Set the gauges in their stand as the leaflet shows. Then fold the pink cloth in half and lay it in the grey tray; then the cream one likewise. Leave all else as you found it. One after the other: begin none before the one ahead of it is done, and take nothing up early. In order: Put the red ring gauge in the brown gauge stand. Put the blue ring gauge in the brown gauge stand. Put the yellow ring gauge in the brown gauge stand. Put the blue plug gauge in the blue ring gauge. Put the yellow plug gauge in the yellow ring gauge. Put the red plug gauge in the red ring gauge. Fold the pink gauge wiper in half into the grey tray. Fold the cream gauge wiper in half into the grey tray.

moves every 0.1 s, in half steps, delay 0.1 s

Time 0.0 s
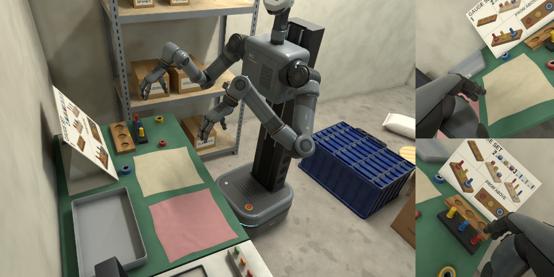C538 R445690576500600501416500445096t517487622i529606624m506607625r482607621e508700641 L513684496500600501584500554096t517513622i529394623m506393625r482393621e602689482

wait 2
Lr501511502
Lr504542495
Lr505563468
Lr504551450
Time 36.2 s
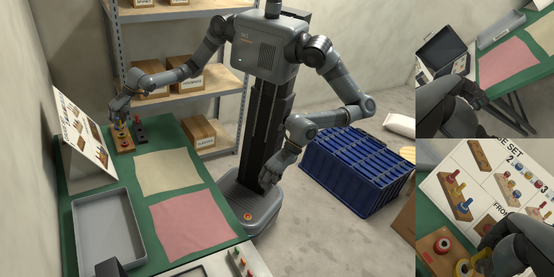C538 R409705535496600496422494438008t517536623i525562624m506558624r487542557e490671617 L565697443499600500579501562056t517489624i527418625m506417625r487460567e661654505

R501518504494500501500
R503520504
R500518500
R500518498
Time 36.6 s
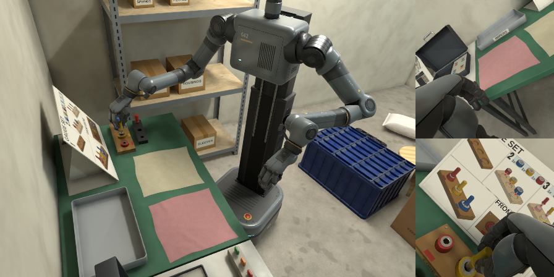C538 R409708536495600494422492438008t517536623i525562624m506558624r487542557e492672617 L565697443499600500579501562056t517489624i527418625m506417625r487460567e661654505

R500520498
R500524500
R500522500
R502514502
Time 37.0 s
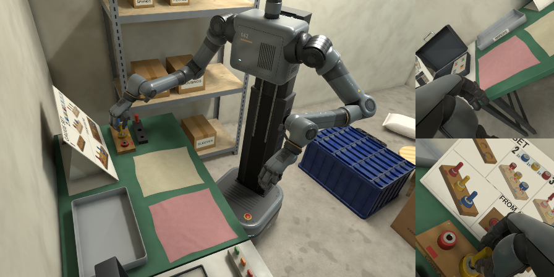C538 R409713536495600494422492438008t517536623i525562624m506558624r487542557e493672617 L565697443499600500579501562056t517489624i527418625m506417625r487460567e661654505

hold
hold
hold
Rt501509497i500494498m500496498
R500498500t500500501i500499500m500499500
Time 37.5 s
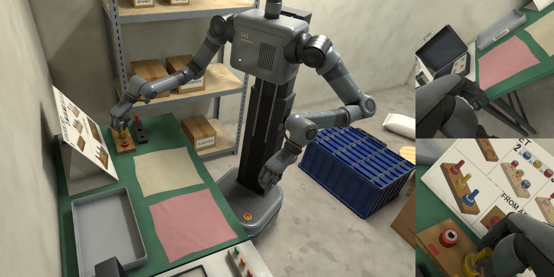C538 R409714536495600494422492438008t517536623i525562624m506558624r487542557e493672617 L565697443499600500579501562056t517489624i527418625m506417625r487460567e661654505

R500496500t500499500i500501500m500501500
Rt500499500i500502500m500502500
R498496500t500499499i500502500m500503500
R498492500t500498500i500503500m500503500
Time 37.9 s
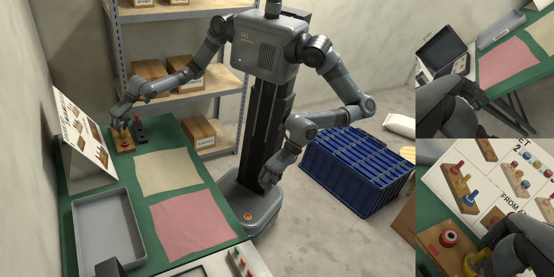C538 R409713536495600494422492438012t517533624i525564625m506560624r487542557e493672617 L565697443499600500579501562056t517489624i527418625m506417625r487460567e661654505

R500472500t500492500i501507500m500508500r500499504
R503452504i501505500r500498506
R509446517i500502500r500498506
R516452536i500499500r500499505
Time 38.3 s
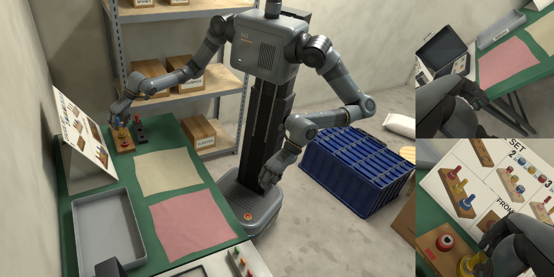C538 R410706536495600494422492438026t517526624i526570625m506567624r487541561e492671619 L565697443499600500579501562056t517489624i527418625m506417625r487460567e661654505

R526472558502500500500r500500504
R537490577
R541500586502498500500
R538500583504498499500r500500501
